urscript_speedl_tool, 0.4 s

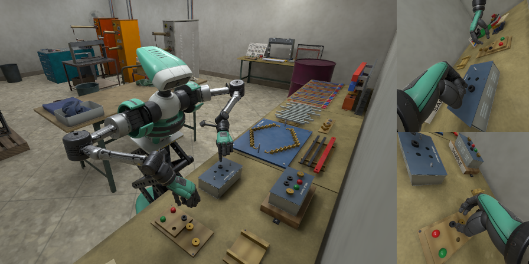R -55 624 589, -3 100 1, 100 3 -1, 29, tips 15 25 125, 24 69 125, 7 69 125, -10 40 66, -21 39 60. L 102 614 851, 0 91 -42, 0 42 91, 0, tips 21 -44 80, 17 -48 125, 6 -44 75, -10 -40 66, -22 -39 60. Base. Camera 721, -1 48 88, 100 1 0

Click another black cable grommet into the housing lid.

speedl(in_tool([-0.017, -0.008, 0.084, 0.01, -0.02, -0.04]), a=5) # right
rq_move(178) # right
set_thumb([0.000, 0.000, 0.000]) # right
set_index([0.000, 0.000, 0.000]) # right
set_middle([0.000, 0.000, 0.000]) # right
set_ring([0.000, 0.000, 0.000]) # right
set_little([0.000, 0.000, 0.000]) # right
speedl(in_tool([0.006, 0.001, 0.015, 0.00, 0.00, 0.00]), a=5) # left
rq_move(255) # left
set_thumb([0.000, 0.000, 0.000]) # left
set_index([0.000, 0.000, 0.000]) # left
set_middle([0.000, 0.000, 0.000]) # left
set_ring([0.000, 0.000, 0.000]) # left
set_little([0.000, 0.000, 0.000]) # left
set_base([0.000, 0.000, 0.000])
